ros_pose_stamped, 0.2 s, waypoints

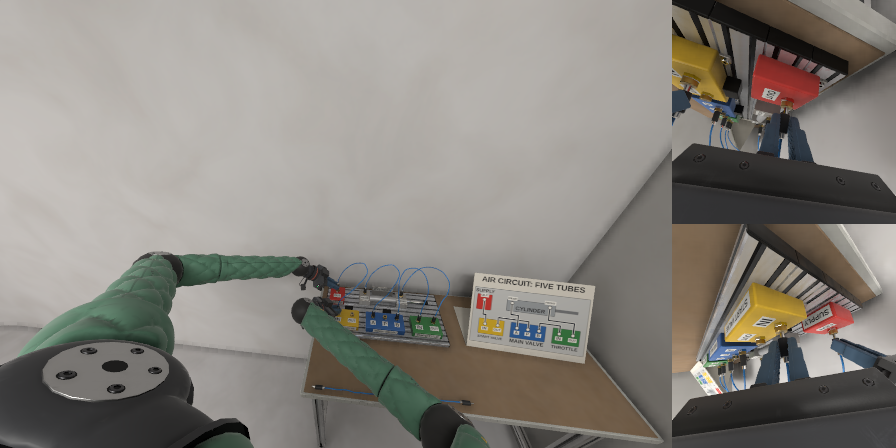R 673 361 88, 73 -23 -64, 31 95 0, 12. L 784 430 89, 43 -64 -64, 83 56 0, 12. Base. Camera 140 56 907, 73 43 -53, 50 -86 0
right_pose: {position: {x: 0.6726, y: 0.3611, z: 0.0885}, orientation: {x: 0.144, y: 0.895, z: -0.064, w: 0.417}}
right_gripper: {position: 0.0125}
left_pose: {position: {x: 0.7841, y: 0.4300, z: 0.0891}, orientation: {x: 0.427, y: 0.799, z: -0.199, w: 0.375}}
left_gripper: {position: 0.0125}
base: {forward: 0.0000, left: 0.0000, turn_left: 0.000}

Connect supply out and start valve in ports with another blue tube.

right_pose: {position: {x: 0.6729, y: 0.3610, z: 0.0868}, orientation: {x: 0.143, y: 0.896, z: -0.064, w: 0.416}}
right_gripper: {position: 0.0005}
left_pose: {position: {x: 0.7836, y: 0.4294, z: 0.0872}, orientation: {x: 0.427, y: 0.799, z: -0.199, w: 0.374}}
left_gripper: {position: 0.0000}
